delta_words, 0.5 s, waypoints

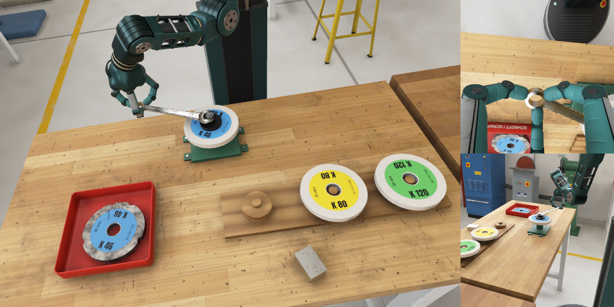R -303 591 662, 2 100 -1, 95 -2 -30, 26, tips 0 -23 136, 17 10 136, -18 10 136. Base. Camera 697, -7 77 63, 100 9 0

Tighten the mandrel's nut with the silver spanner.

R right 2 down 1 away 4 cw 1 close 15t500519487i482482481m517486483 B500500500
